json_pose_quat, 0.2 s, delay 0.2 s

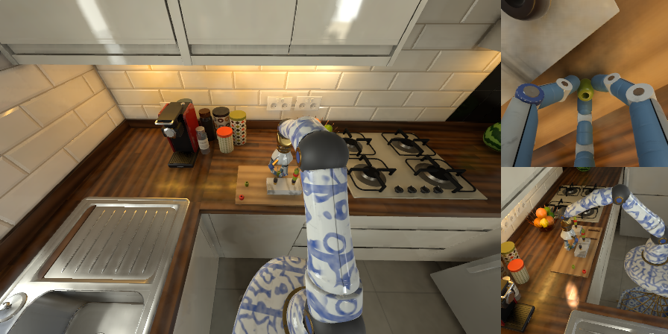R 579 123 939, 0 0 -100, 85 53 0, 16, tips 0 -15 147, 15 9 147, -13 8 148. Base. Camera 19 165 1547, 68 12 -72, 18 -98 0
{"arm": {"position": [0.579, 0.123, 0.939], "rotation": [0.001, -0.486, -0.874, 0.001], "gripper": 0.016, "thumb": [0.000, -0.015, 0.147], "index": [0.015, 0.009, 0.147], "middle": [-0.013, 0.008, 0.148]}, "base": [0.000, 0.000, 0.000]}

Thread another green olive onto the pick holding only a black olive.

{"arm": {"position": [0.576, 0.123, 0.963], "rotation": [0.001, -0.479, -0.878, 0.002], "gripper": 0.000, "thumb": [0.000, -0.012, 0.145], "index": [0.011, 0.006, 0.144], "middle": [-0.010, 0.006, 0.145]}}
